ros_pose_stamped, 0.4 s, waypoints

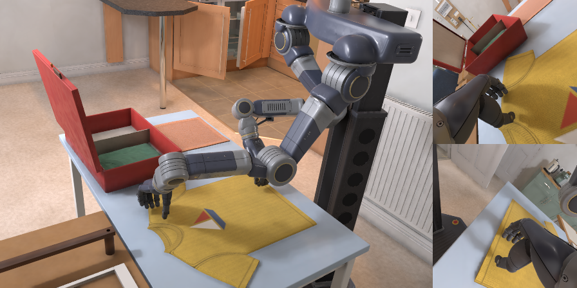R 239 74 29, 0 0 -100, -36 93 0, 44, tips 15 17 124, 21 77 125, 4 77 125, -12 78 122, -27 80 109. L 585 209 27, -1 0 -100, -36 93 0, 45, tips 15 -17 125, 21 -77 125, 4 -77 125, -12 -77 122, -27 -80 109. Base. Camera 654 1175 776, -20 -86 -48, -98 19 6
right_pose: {position: {x: 0.2391, y: 0.0741, z: 0.0287}, orientation: {x: -0.184, y: 0.983, z: -0.001, w: 0.001}}
right_gripper: {position: 0.0443}
right_thumb: {thumb_x: 0.0152, thumb_y: 0.0175, thumb_z: 0.1239}
right_index: {index_x: 0.0210, index_y: 0.0766, index_z: 0.1253}
right_middle: {middle_x: 0.0041, middle_y: 0.0769, middle_z: 0.1249}
right_ring: {ring_x: -0.0124, ring_y: 0.0778, ring_z: 0.1218}
right_little: {little_x: -0.0272, little_y: 0.0799, little_z: 0.1092}
left_pose: {position: {x: 0.5846, y: 0.2088, z: 0.0273}, orientation: {x: 0.183, y: -0.983, z: 0.000, w: 0.003}}
left_gripper: {position: 0.0449}
left_thumb: {thumb_x: 0.0151, thumb_y: -0.0168, thumb_z: 0.1246}
left_index: {index_x: 0.0210, index_y: -0.0766, index_z: 0.1253}
left_middle: {middle_x: 0.0041, middle_y: -0.0768, middle_z: 0.1249}
left_ring: {ring_x: -0.0124, ring_y: -0.0773, ring_z: 0.1217}
left_little: {little_x: -0.0272, little_y: -0.0799, little_z: 0.1092}
base: {forward: 0.0000, left: 0.0000, turn_left: 0.000}

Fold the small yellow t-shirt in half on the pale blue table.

right_pose: {position: {x: 0.2390, y: 0.0742, z: 0.0222}, orientation: {x: -0.184, y: 0.983, z: -0.001, w: 0.001}}
right_gripper: {position: 0.0446}
right_thumb: {thumb_x: 0.0146, thumb_y: 0.0170, thumb_z: 0.1236}
right_index: {index_x: 0.0209, index_y: 0.0770, index_z: 0.1261}
right_middle: {middle_x: 0.0041, middle_y: 0.0768, middle_z: 0.1250}
right_ring: {ring_x: -0.0125, ring_y: 0.0779, ring_z: 0.1217}
right_little: {little_x: -0.0271, little_y: 0.0798, little_z: 0.1092}
left_pose: {position: {x: 0.5846, y: 0.2089, z: 0.0159}, orientation: {x: 0.183, y: -0.983, z: 0.000, w: 0.003}}
left_gripper: {position: 0.0450}
left_thumb: {thumb_x: 0.0153, thumb_y: -0.0168, thumb_z: 0.1246}
left_index: {index_x: 0.0210, index_y: -0.0770, index_z: 0.1261}
left_middle: {middle_x: 0.0041, middle_y: -0.0767, middle_z: 0.1250}
left_ring: {ring_x: -0.0125, ring_y: -0.0771, ring_z: 0.1216}
left_little: {little_x: -0.0271, little_y: -0.0798, little_z: 0.1092}
